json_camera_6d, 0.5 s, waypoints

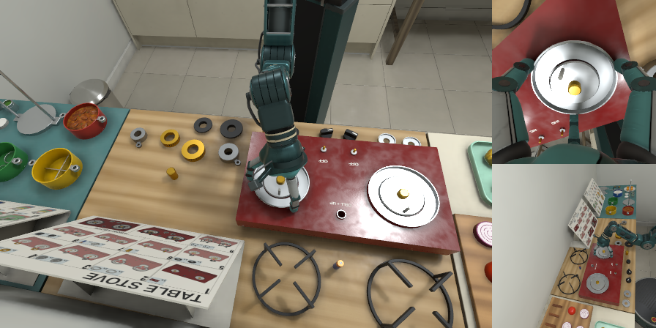R 86 39 636, 8 50 86, -33 -80 49, 133, tips 0 -75 154, 65 38 153, -65 38 153. Base. Camera 654, -8 -49 -87
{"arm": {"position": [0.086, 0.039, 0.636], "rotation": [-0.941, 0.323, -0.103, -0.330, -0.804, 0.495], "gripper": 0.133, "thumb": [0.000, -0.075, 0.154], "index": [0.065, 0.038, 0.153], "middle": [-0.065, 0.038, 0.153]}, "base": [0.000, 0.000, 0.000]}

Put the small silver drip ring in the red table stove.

{"arm": {"position": [0.086, 0.039, 0.636], "rotation": [-0.941, 0.323, -0.103, -0.331, -0.803, 0.495], "gripper": 0.146, "thumb": [0.000, -0.081, 0.153], "index": [0.070, 0.040, 0.153], "middle": [-0.070, 0.040, 0.153]}, "base": [0.000, 0.000, 0.000]}
